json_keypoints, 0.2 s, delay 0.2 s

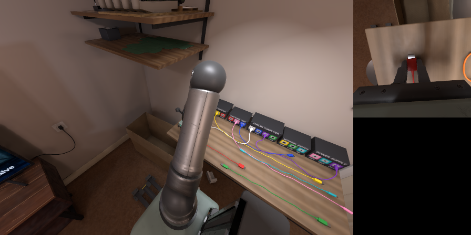R 286 -382 15, 17 0 -98, -3 -100 0, 20. Base. Camera -17 85 684, 44 -56 -70, -79 -61 0
{"arm": {"points": [265.4, -381.7, 133.1, 286.8, -362.0, 15.0, 285.8, -401.9, 14.9]}, "base": [0.0, 0.0, 0.000]}

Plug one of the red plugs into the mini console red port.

{"arm": {"points": [240.3, -414.5, 182.2, 263.1, -409.7, 64.0, 258.4, -429.1, 64.0]}, "base": [-0.1, 0.0, 0.000]}
